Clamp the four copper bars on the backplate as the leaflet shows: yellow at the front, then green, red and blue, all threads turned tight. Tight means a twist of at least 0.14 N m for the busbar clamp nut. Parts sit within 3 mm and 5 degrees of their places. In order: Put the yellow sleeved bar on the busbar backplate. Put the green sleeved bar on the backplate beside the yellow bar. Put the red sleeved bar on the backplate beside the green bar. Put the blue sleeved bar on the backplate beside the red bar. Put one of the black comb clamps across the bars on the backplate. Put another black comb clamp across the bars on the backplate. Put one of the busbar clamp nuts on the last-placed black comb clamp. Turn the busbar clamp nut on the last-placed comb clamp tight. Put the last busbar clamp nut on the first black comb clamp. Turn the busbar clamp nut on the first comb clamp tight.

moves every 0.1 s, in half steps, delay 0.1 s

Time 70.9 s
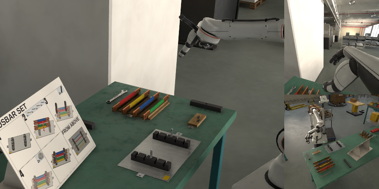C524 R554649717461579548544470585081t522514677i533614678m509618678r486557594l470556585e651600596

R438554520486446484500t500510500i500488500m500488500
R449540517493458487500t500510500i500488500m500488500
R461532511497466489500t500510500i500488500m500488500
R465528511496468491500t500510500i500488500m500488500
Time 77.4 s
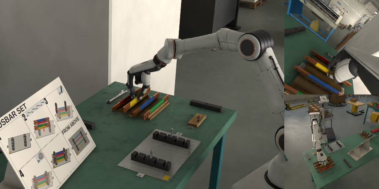C524 R505710727495600503412494547000t521556676i534576679m508577678r486559580l469558573e606618641

R500438500
R503444499
R503456499r499502499
R503474499
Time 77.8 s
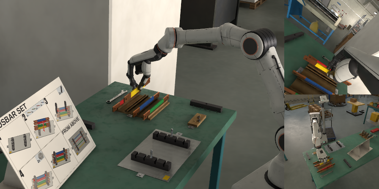C524 R505698727495600503412494547000t521556676i534576679m509577678r486560580l469559573e608616639

R500486500
hold
hold
R507496486500510500500
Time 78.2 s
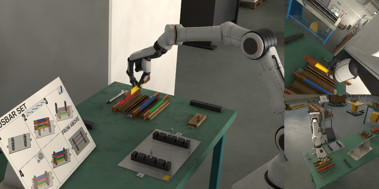C524 R505696727495600503412495546000t521556676i534576679m509577678r485561579l469559573e608616639

R510496471500522500500
R513494462500530500500
R512496459500532500500
R514496455502534501500
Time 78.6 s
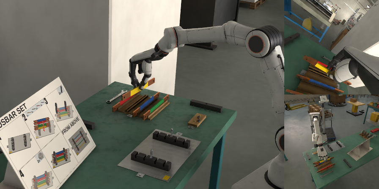C524 R507696721495600503421495561000t521556676i534576679m509577678r485561579l469559573e611612633

R515496454503536499500
R513494453501536498500
R512496454501536498500
R514496455501536498500
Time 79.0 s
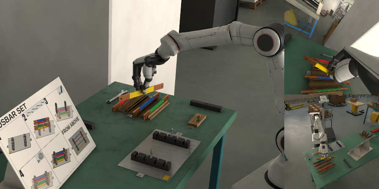C524 R510696712496600505441494580000t521556676i534576679m509577678r485561579l469559572e615607624

R514496455501536498500
R514496455501536498500
R514496455499536497500
R514498455499536497500
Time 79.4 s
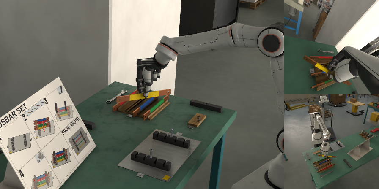C524 R513696701498600507469493595000t521556676i534576679m509577678r485561579l469559572e616605617

R514496455501534498500
R514496455501536498500
R516496456499536497500
R516498456499536497500
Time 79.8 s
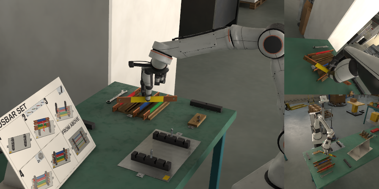C524 R516696692500600508496492600000t521556676i534576679m509577678r485561579l469559572e614605614

R516496456499536497500
R514498455499536497500
R514498455498536499500
R514498455498536499500
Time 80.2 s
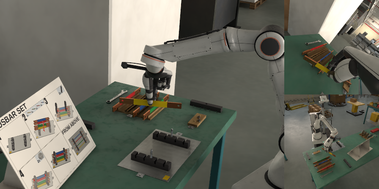C524 R519696684502600508520491598000t521556676i534576679m509577678r485561579l469559573e611606612

R516498456499536497500
R516498456499536497500
R516498456499536497500
R516498456499536497500
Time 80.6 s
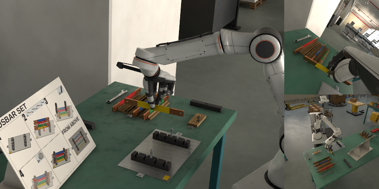C524 R522695674504600508546491588000t521556676i534576679m509577678r485561579l469559572e606608611

R516498456498536499500
R516498456498536499500
R516498459498536499500
R515500458498536499500
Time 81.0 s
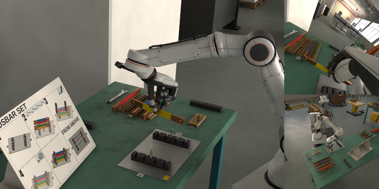C524 R525695665506600507569491572000t521556676i534576679m509577678r485561579l469559572e601611610

R516498456499536497500
R516498456499536497500
R517498457498536499500
R517498457498536499500
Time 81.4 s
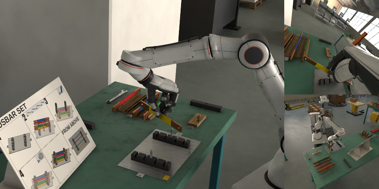C524 R528695655508599506586490551000t521556676i534576679m509577678r485561579l469559572e597613610

R515500458498536499500
R516500456496538498500
R517498457496538498500
R517498457498536499500
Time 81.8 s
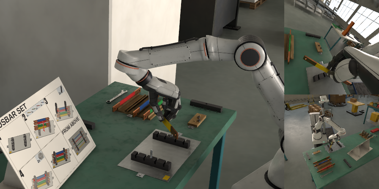C524 R531695645510599503597490522000t521556676i534576679m509577678r485561579l469559572e594615611

R517498457498536499500
R517498457498536499500
R517498457498536499500
R517498457498536499500
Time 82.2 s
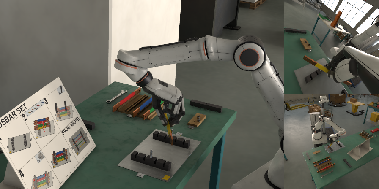C524 R534695635510599501599490495000t521556676i534576679m509577678r485561579l469559572e594615611

R516498459498536499500
R517500457498538499500
R517500457497538501500
R516506459497536501500
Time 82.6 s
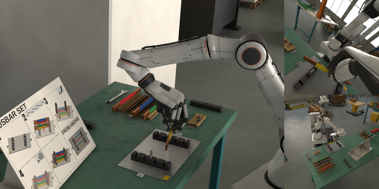C524 R537696627511599499595489470000t521556676i534576679m509577678r485561579l469559572e595614611

R516512461499534502500
R515526467499524502500t501518494m499493497
R511536474497510501500
R507536486
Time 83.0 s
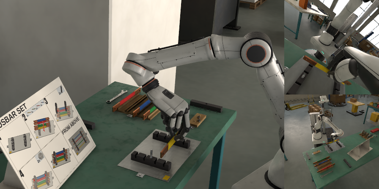C524 R540701619510599497587490451000t521556677i534576679m509578678r485561579l469559572e599612611

R505530494
R503514499
hold
hold
